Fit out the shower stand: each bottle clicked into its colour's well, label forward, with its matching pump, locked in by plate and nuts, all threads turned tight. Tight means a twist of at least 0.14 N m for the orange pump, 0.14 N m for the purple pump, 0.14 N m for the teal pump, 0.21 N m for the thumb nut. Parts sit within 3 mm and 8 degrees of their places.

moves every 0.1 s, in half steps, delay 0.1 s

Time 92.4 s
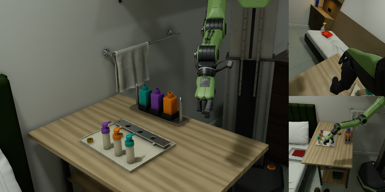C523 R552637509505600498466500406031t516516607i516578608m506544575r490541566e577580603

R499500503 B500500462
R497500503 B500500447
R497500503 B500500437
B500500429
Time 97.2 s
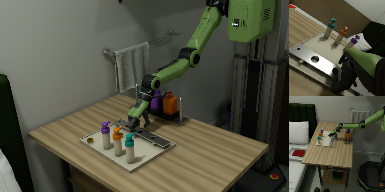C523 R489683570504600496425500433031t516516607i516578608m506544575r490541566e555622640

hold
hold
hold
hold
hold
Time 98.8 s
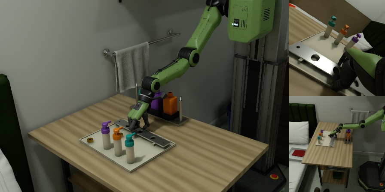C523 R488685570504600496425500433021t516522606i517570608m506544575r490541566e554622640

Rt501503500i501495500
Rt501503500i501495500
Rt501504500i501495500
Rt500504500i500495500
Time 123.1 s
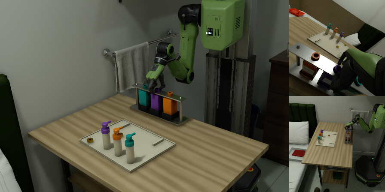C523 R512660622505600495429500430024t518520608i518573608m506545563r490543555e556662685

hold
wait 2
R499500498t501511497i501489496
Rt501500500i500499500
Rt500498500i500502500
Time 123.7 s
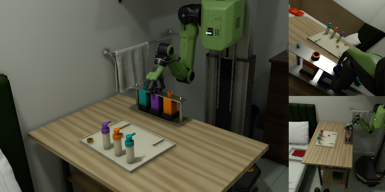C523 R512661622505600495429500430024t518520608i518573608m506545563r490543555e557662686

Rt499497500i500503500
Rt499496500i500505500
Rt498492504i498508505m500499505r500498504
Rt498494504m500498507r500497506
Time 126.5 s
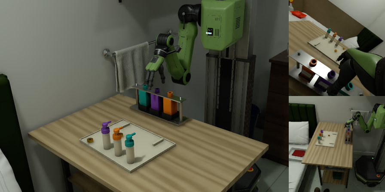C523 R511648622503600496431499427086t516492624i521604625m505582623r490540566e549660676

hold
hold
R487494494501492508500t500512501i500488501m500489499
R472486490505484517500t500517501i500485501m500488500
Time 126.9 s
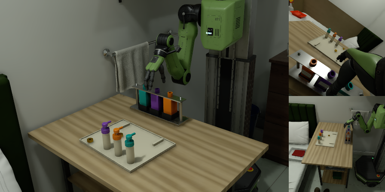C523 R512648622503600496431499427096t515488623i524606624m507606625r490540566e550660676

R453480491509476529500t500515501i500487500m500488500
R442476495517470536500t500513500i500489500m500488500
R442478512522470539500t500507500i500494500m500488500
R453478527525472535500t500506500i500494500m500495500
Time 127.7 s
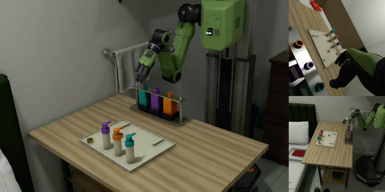C523 R495640626465593511459496409054t515513624i523582625m506582625r490540566e536656678

Rt500497500i501500500m499500500r500500501
R500500500i500501500m500501500
hold
B500500505
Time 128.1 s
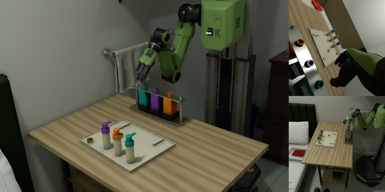C523 R496640627464593512459496409050t515515624i524580625m506580625r490540566e536656678

B500500513
R500500500 B500500524
B500500534
B500500544
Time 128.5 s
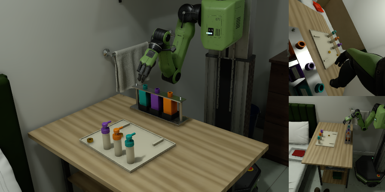C523 R497640624464593511462496407053t515513624i523581625m506581625r490540566e536656676

R501500497 B500500552
B500500560
B500500567
B500500573
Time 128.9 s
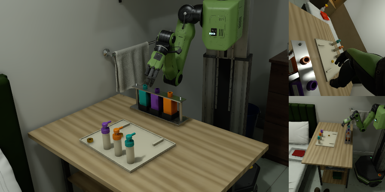C523 R506640608463593506476496403053t515513624i523581625m506581625r490540566e537656665

B500500578
B500500581
R502500499500498500500 B500500584
B500500585
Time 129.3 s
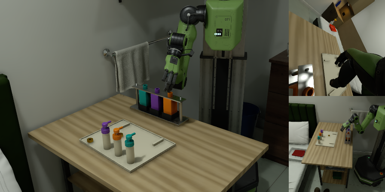C523 R525640588462593497498496400053t515513624i523581625m506581625r490540566e542656650

B500500586
R500500500500500500500 B500500584
B500500582
B500500579
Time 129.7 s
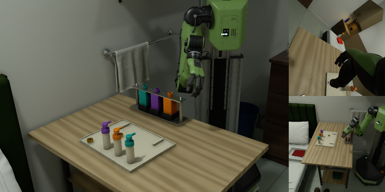C523 R549640570464593488523496403053t515513624i523581625m506581625r490540566e551656635

B500500574
B500500568
B500500561
B500500553
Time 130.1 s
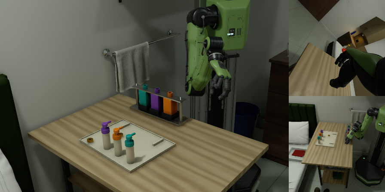C523 R574640560467593481543496410053t515513624i523581625m506581625r490540566e562656624

B500500545
R498500501 B500500536
B500500526
B500500516
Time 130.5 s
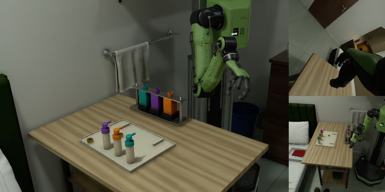C523 R591640557470592476555496416053t515513624i523581625m506581625r490540566e570656618

R498500501500500500500 B500500507
B501500507
B502500515
B503500528
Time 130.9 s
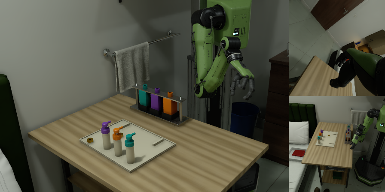C523 R594640556471592475557496418053t515513624i523581625m506581625r490540566e571656617

R504500499 B503500539
B505500549
B506500558
B507500567
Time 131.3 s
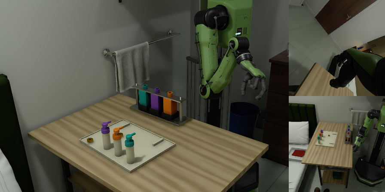C523 R608640554474592473566496425053t515513624i523581625m506581625r490540566e579656612

R502500499 B507501573
B507501578
B508501581
B508501583
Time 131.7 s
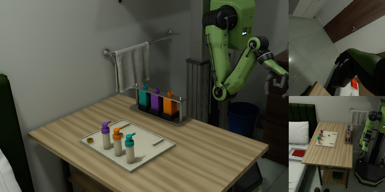C523 R635640554480592468580496440053t515513624i523581625m506581625r490540566e594656605

B508501583
R503500501 B508501582
B508501580
B508501575
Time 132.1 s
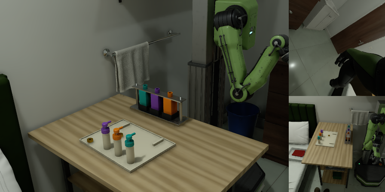C523 R665640561488592464592496460053t515513624i523581625m506581625r490540566e614656601

B507501569
R498500501 B506501562
B505500553
B504500544
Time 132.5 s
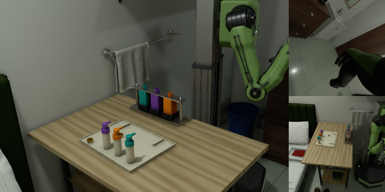C523 R689640573495592462598497480053t515513624i523581625m506581625r490540566e631656602

B503500534
B502500523
B501500511
R497500499 B501500500
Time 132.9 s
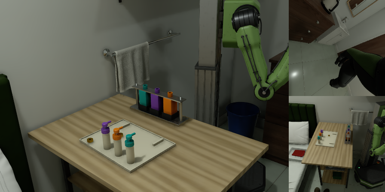C523 R700640581499592462599496490053t515513624i523581625m506581625r490540566e639656603

B502500492
B504500483
B507500475
B509500467
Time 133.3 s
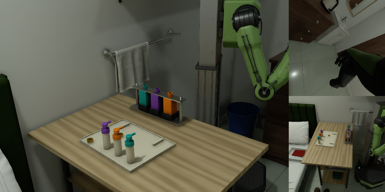C523 R699640579499592462599496488053t515513624i523581625m506581625r490540566e639656602

B511500460
R499500498 B512500453
R497498499500502500500 B514500446
B516499440
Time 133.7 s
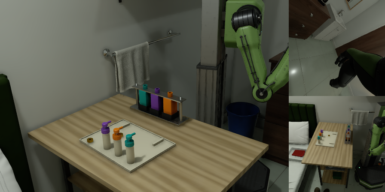C523 R693640569495592462597496478053t515513624i523581625m506581625r490540566e635656598

R500500500 B517499434
B519499429
B520499425
B521499420
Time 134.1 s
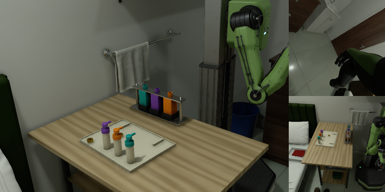C523 R679640553488592464591496460053t515513624i523581625m506581625r490540566e628656593

B522498416
B523498413
B523498412
B523498411
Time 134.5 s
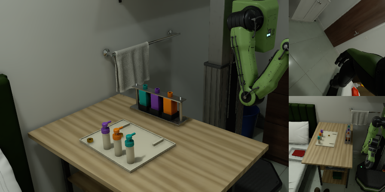C523 R658640538480592468580496440053t515513624i523581625m506581625r490540566e618656588

R498500501 B524498410
B524498411
B524498412
B523498414
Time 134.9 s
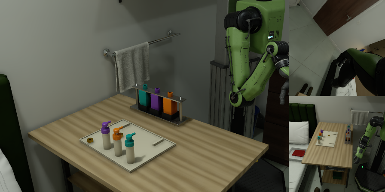C523 R632640527472592474562496421053t515513624i523581625m506581625r490540566e605656586

B522498416
B521498419
B520498424
B519498429
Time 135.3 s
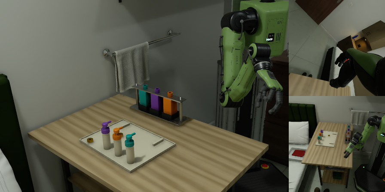C523 R605640523467592481541496409053t515513624i523581625m506581625r490540566e593656587

B518498435
B516498441
R502498499 B515499447
B513499453
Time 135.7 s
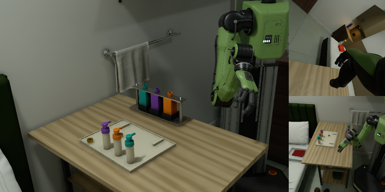C523 R583640525464592488523496403053t515513624i523581625m506581625r490540566e584656590

B511499460
B509499466
B507499475
B505499482
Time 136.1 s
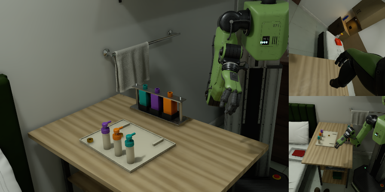C523 R570640528463592493511496401053t515513624i523581625m506581625r490540566e579656592

R502500499500500500500 B502499490
R502500499
hold
hold
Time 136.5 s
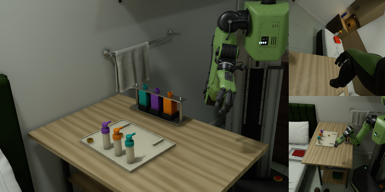C523 R567640529463593494507496400053t515513624i523581625m506581625r490540566e578656593

hold
R483502490500508500500 B500500500
R464506480502516499500
R436510470503528497500
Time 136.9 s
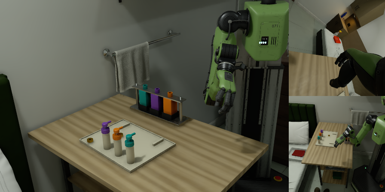C523 R566640528463593495506496400053t515513624i523581625m506581625r490540566e577656593

R415512461504540494500
R397514457507550491500
R387512459506558489500
R382512468502562488500
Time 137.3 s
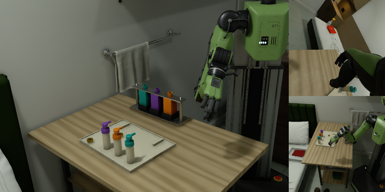C523 R550642522467594508479501402053t515513624i523581625m506581625r490540566e564650589

R380512475498564490500
R379512482493562492500
R377510489489562494500
R377510493485562495500
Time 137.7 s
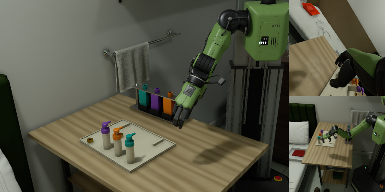C523 R526645516481596519439504421053t515513624i523581625m506581625r490540566e551641585

R376510498483562496500
R377512504481562497500
R379512510481562495500
R389516512479560496500
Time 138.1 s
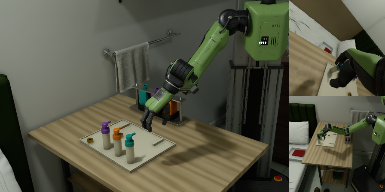C523 R501648515493599515411500455053t515513624i523581625m506581625r490540566e541632584

R401520516480554497500
R425520517484542498500
R451514513488530498500
R477508507494516500500
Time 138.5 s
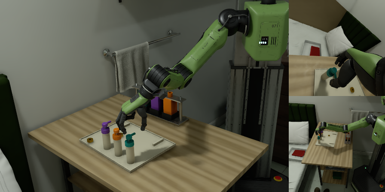C523 R481651517500600503400500491053t515513624i523581625m506581625r490540566e535626583

hold
hold
hold
hold
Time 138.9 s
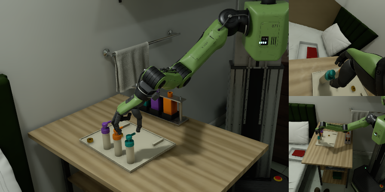C523 R478652518500600500400500498053t515513624i523581625m506581625r490540566e534625583

R500500500
R500504500
R500512500500498500500
R501524497
R501538497500496500500
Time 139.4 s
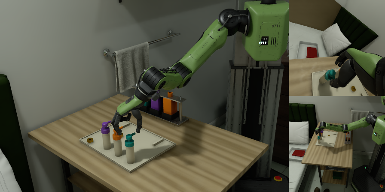C523 R478653518500600500400500498053t515513624i523581625m506581625r490540566e535625584

R502542499
R500540500500496500500
R500530500
R500524500
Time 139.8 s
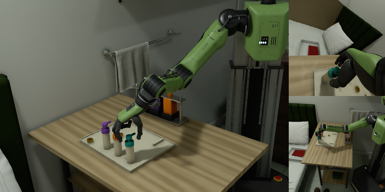C523 R478661518500600500400500495053t515513624i523581625m506581625r490540566e536628585

R500514500
hold
hold
R502500499
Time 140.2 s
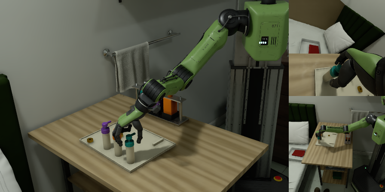C523 R478665518500600500400500495053t515513624i523581625m506581625r490540566e536629585

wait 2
Rt500505500i500496500m500496500
Rt500512500i500488500m500488500
Rt500512500i500488500m500488500
Rt500507500
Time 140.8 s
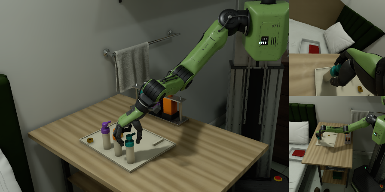C523 R478665518500600500400500495038t515520624i524573626m506574625r490540566e537629585

Rt500506499i500497499m500497499r500500499
Rt501517496i499493498m500494498r500500497
Rt503526492i499488497m499489496
Rt503526492i499487497m499488496r500500497
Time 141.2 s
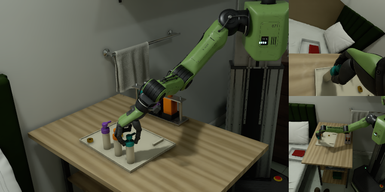C523 R478665518500600500400500495029t515526624i524569625m506569625r490540564e537629585

Rt503526491i498485496m499486495r500500497
Ri498484496
Rt502519494i498488497m500491497r500500497
Rt502518495i498489497
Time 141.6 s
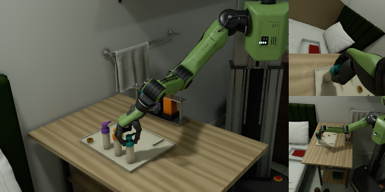C523 R478665518500600500400500495027t515527624i524569625m505568625r490540561e537629585

Rr500501497
R500498500r500501497
R500490500e500492500
R500474500e500476500
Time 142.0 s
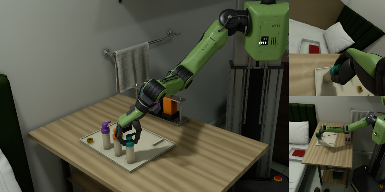C523 R478665518500600500400500495028t515526624i523569625m506568625r490541557e537629585

R500458500t501519495r500501499e500462500
R500446500e498454501
R502448499e500454500
R500454500e500456500
